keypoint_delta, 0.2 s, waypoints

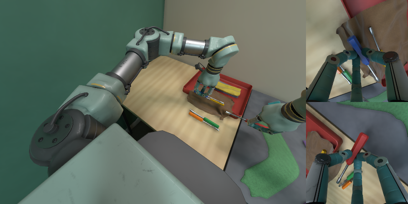R 425 390 200, 15 96 26, -55 30 -78, 7, tips 0 -20 146, 6 5 146, -6 5 146. L 267 406 399, 5 100 6, 59 -8 80, 7, tips 0 19 146, 5 -5 146, -6 -5 146. Base. Camera 486, 0 77 64, 100 0 0

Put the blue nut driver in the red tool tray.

R500500500496502494504498505t500513494i486490490m514490489 L522500527492501487500498499t500488495i486510490m513510490 B500500500
